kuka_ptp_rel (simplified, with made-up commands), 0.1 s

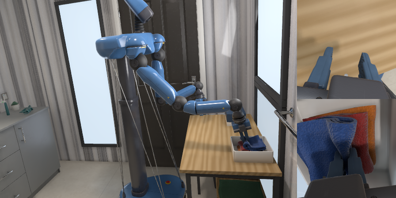R joints 4 37 59 3 -82 80, 699 -248 82, 24 3 -97, -96 -10 -25, 11. L joints 11 -7 120 16 -107 -27, 406 222 82, 14 -24 -96, -38 -91 17, 45. Torso joints 708. Base. Camera 639 -1604 712, -34 91 -25, 94 32 -11

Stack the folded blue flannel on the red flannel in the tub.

R: PTP_REL {A1 -0.14, A2 0.32, A3 -0.84, A4 -0.22, A5 -0.12, A6 0.13}
R: GRIP(7.8)
